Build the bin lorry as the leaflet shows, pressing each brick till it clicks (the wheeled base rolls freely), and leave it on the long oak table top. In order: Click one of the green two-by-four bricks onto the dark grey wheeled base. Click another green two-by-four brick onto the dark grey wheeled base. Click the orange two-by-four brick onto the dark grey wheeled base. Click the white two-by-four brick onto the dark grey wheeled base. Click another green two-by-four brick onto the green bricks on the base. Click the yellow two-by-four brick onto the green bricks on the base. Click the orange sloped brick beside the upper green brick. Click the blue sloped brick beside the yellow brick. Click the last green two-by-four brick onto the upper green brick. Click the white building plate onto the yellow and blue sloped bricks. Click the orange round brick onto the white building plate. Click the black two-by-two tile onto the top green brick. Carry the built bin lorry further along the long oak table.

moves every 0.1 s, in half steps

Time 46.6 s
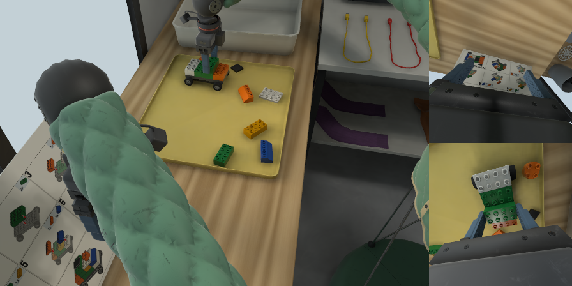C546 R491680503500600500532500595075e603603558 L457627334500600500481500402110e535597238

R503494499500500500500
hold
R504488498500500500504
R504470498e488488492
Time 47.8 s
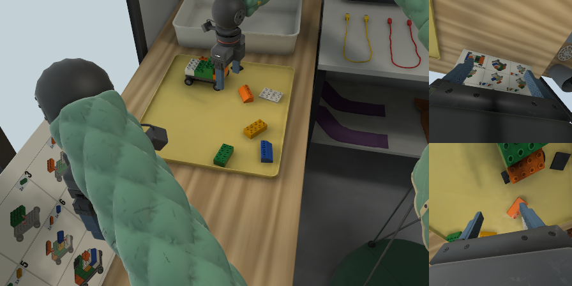C546 R506675475500600500555500584079e602595554 L457626334500600500481500402110e535597238

R551518409498524499500
R551520409498524499500
R550522410500524500500e452484467
R547522414500524500500e450480463
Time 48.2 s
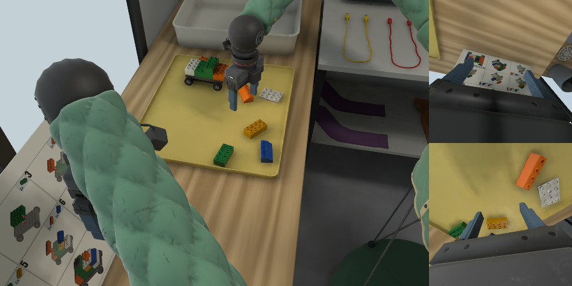C546 R516680456500600501569500572079e595591549 L457626334500600500481500402110e535597238

R543520423498520499500
R532520442498516499500
R521516466500510500500
R511508484
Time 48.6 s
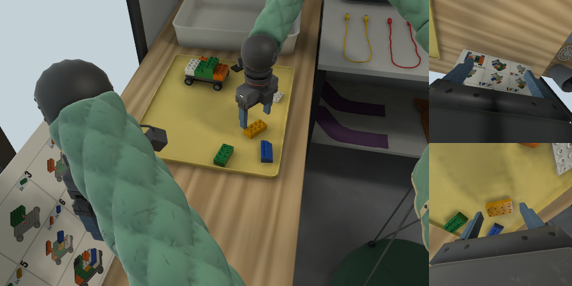C546 R523685443500600501577499564079e588588544 L457626334500600500481500402110e535597238

hold
hold
hold
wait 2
R501498503
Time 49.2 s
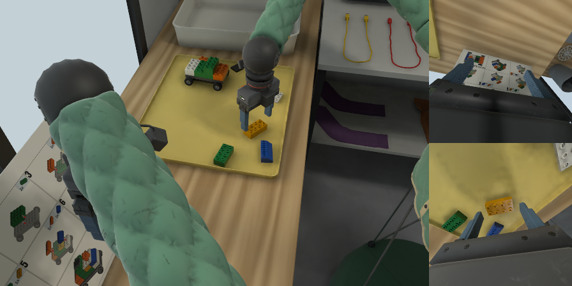C546 R523685443500600501577500563079e587588543 L457626334500600500481500402110e535597238

hold
hold
hold
R500506500
R496514499499502502500
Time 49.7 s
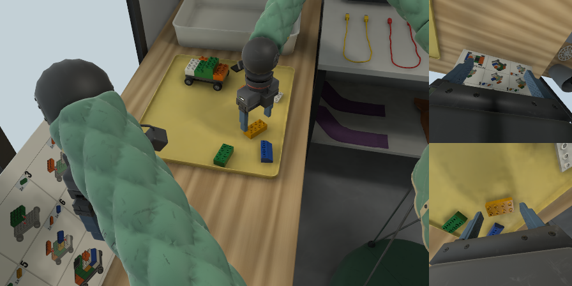C546 R523685443500600500577500563079e587589543 L457626334500600500481500402110e535597238

R497522501
R499524502
R502522501
R502516501500500500500
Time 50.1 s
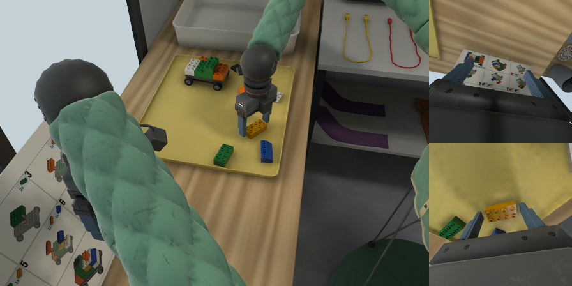C546 R522691443500600500578500563079e585591543 L457626334500600500481500402110e535597238

R503508499
hold
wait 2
R502498501500500500471
hold
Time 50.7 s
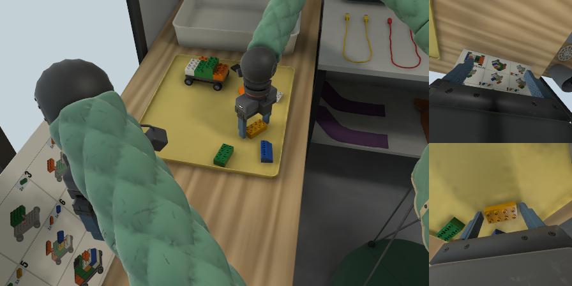C546 R522692443500600500578500563079e585592543 L457626334500600500481500402110e535597238

hold
hold
hold
hold
R500484507500498500500
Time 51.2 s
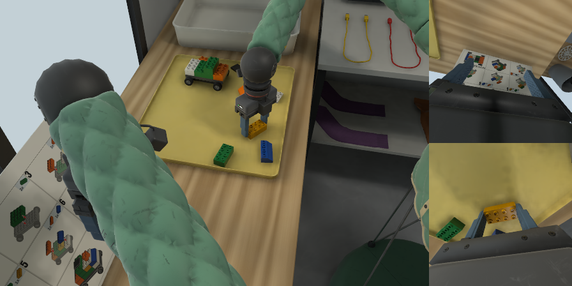C546 R522692443500600500578500563062e585592543 L457626334500600500481500402110e535597238

R493462517500496500500e512490504
R480446537500492500500e526490515
R464444563500484500500e531502522
R452450581500478500500e533510525
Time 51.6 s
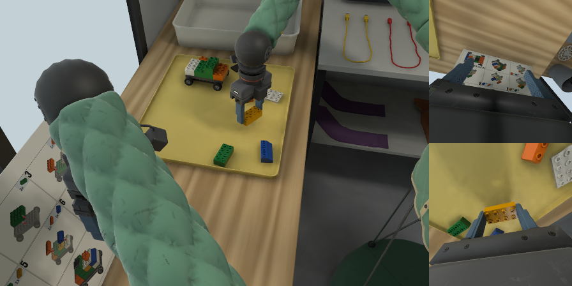C546 R518683450500600500573500568062e591590546 L457626334500600500481500402110e535597238

R446456589500478500500e531516526
R445462591500478500500e521516519
R445466591500476500500e516516516
R448470590502476501500e509516511
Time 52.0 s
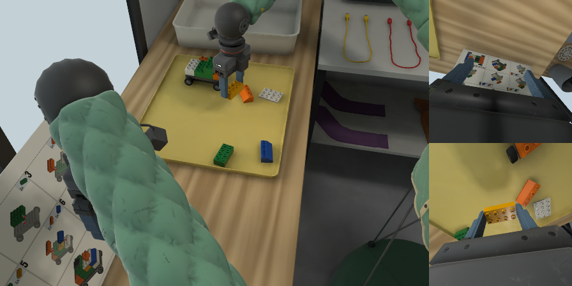C546 R506675469501600499561500579062e598593552 L457626334500600500481500402110e535597238

R444472592502476501500e503518509
R443476594502476501500e497516505
R443482594502476501500e493516503
R445488591502476501500e487518501
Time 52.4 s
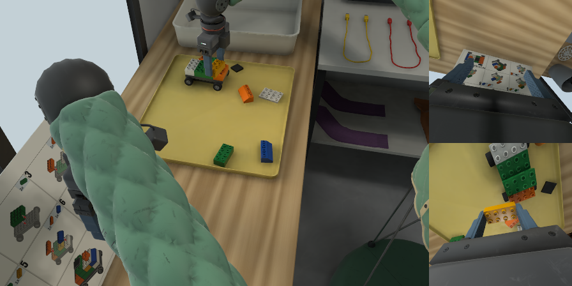C546 R493670489500600500546500589062e601596554 L457626334500600500481500402110e535597238

R448494586500476500500e481522499
R458502571500482500500e479516495
R470508550501488503500
R485506526502492501500
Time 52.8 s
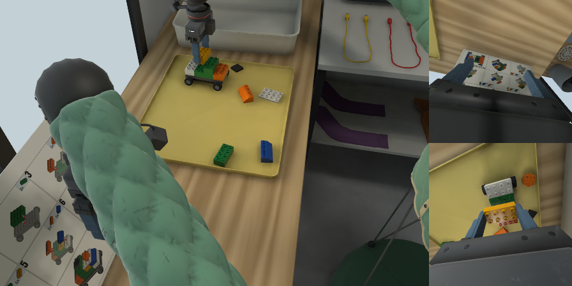C546 R484671504500600499533500594062e599599555 L457626335500600500481500402110e535597238

hold
R500496500
R501496498
hold
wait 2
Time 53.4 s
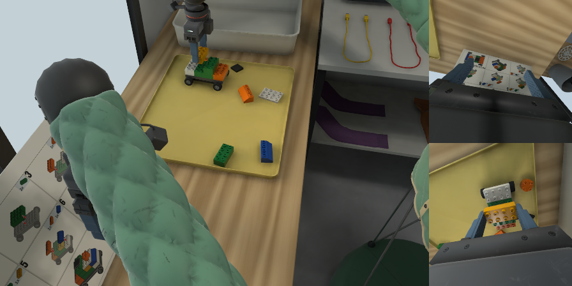C546 R483672506500600500531500595062e599599554 L457626335500600500481500402110e535597238

R502496497
hold
hold
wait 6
R501506498
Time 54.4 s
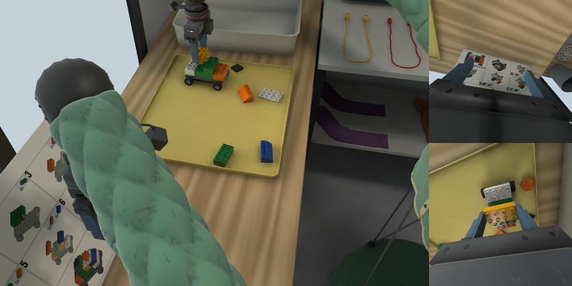C546 R483671505500600500531500595062e599599554 L457626335500600500481500402110e535597238

R504516498
R504524498
R506524499499502502500
R506518499
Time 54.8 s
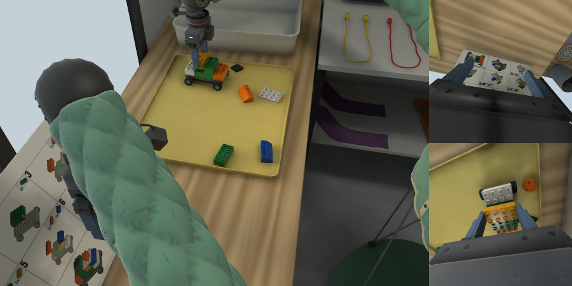C546 R483677505500600500532500595062e599601555 L457626335500600500481500402110e535597238

R504510501
R503504499
R501502498
R499502497
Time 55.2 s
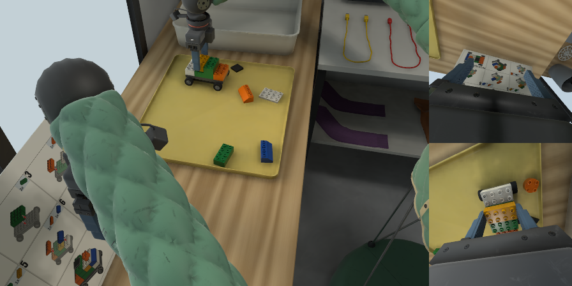C546 R483678505500600500532500595062e599602555 L457626335500600500481500402110e535597238

R501500496
R501506496
R501512498
R501520498
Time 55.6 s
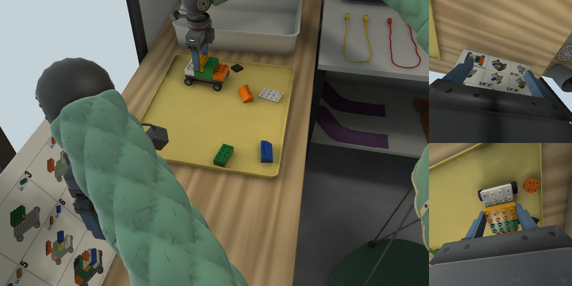C546 R483679505500600500532500595062e598602555 L457626334500600500481500402110e535597238

R501526498
R501526498
hold
hold
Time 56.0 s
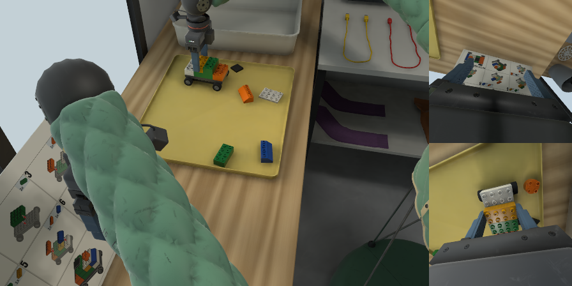C546 R483679505500600500532500595062e598603555 L457626334500600500481500402110e534597238

R504522498
hold
R504520498500500500506
R502510497
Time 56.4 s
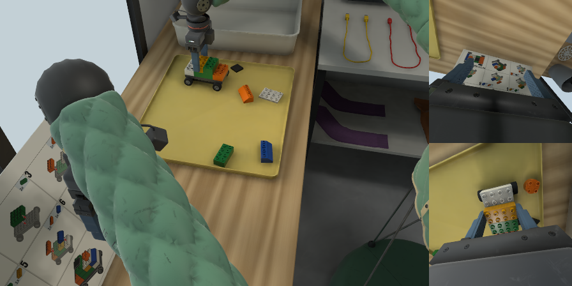C546 R483679505500600500532500595063e598603555 L457626334500600500481500402110e534597238

R502500497500500500513
R502496497
R504484498500500500504
R507464497500498500500e493486493
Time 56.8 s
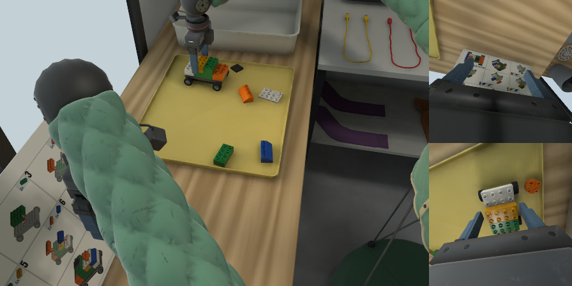C546 R483679505500600500532500595079e598603555 L457626335500600500481500402110e535597238

R513446495499496502500e497482493
R539452476499484502500e513486502
R567476456500470500500
R582496447501462498500
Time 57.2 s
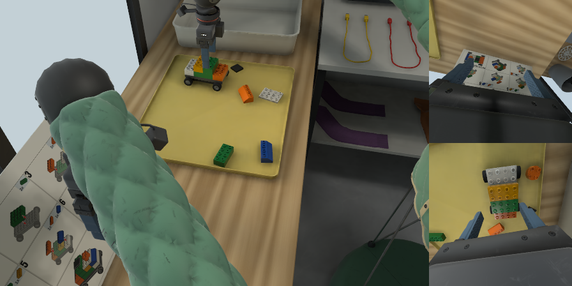C546 R493671498499600500517500599079e603599557 L457626334500600500481500402110e535597238

R586508445500462500500
R583518446498464499500e523512513
R582528445498462499500e516514511
R576538450500464500500e510518510
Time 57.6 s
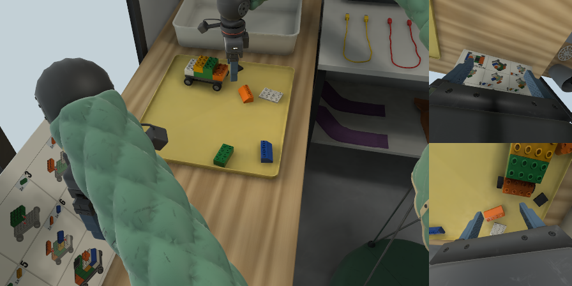C546 R510676487499600500489500599079e611602561 L457626334500600500481500402110e535597238

R567546456500470500500e504520508
R548542470498480499500
R527532482498488499500
R515518493
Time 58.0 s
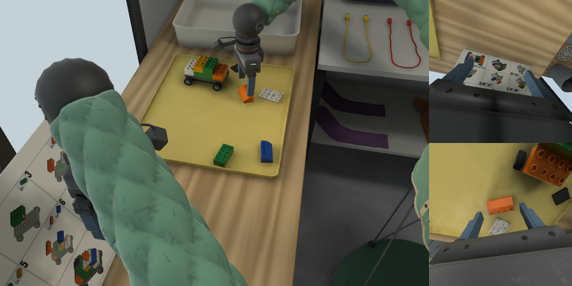C546 R519685482500600500476500597079e613606563 L457626335500600500481500402110e535597238

hold
R501498498
hold
hold
hold
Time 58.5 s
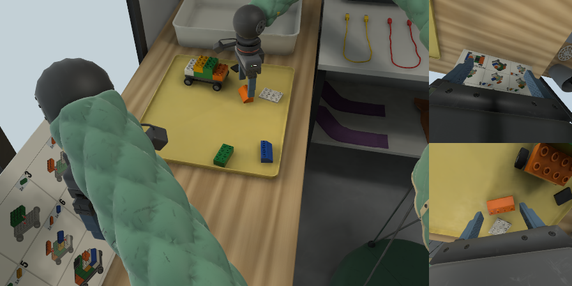C546 R519685482500600499476500597079e613606563 L457626335500600500481500402110e535597238

R500514500
R498530499
R498534499
R499524497
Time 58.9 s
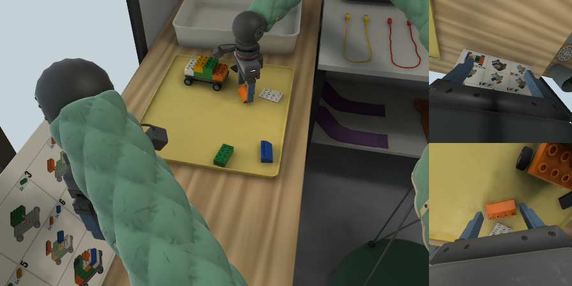C546 R518690482500600499476501597079e612608563 L457626335500600500481500402110e535597238

R501512498
hold
hold
R503496499500500500471
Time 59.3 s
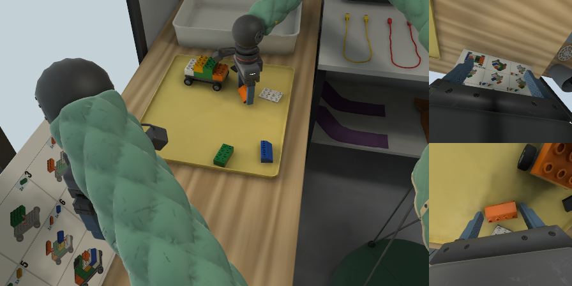C546 R518692481500600499476500597079e611609563 L457626335500600500481500402110e535597238

hold
hold
hold
R500494500
R499474502502490501500e492490494
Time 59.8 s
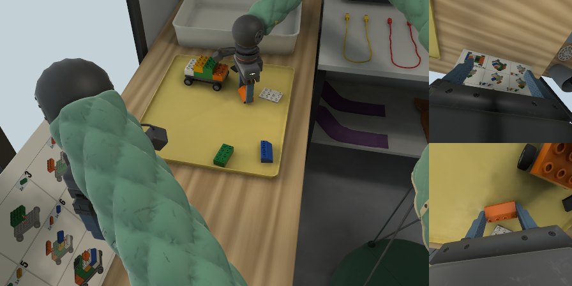C546 R518692482500600499476501597062e611609563 L457626335500600500481500402110e535597238

R497454505502476501500e495484494
R490446510500454500500e495486494
R485454514499436497500e492490494
R483462518500428500500e489500495
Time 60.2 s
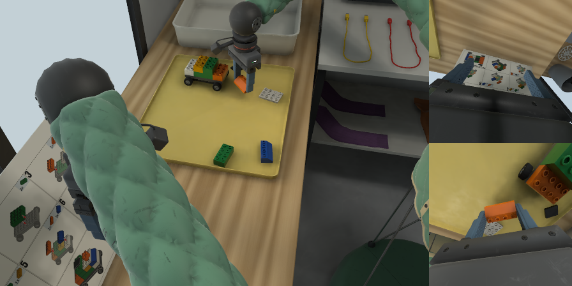C546 R516683484500600500447500585062e613606562 L457626334500600500481500402110e535597238

R483468518500428500500e489502498
R483472518500426500500e488502496
R483474518500426500500e486502495
R483474518500428500500e488502496
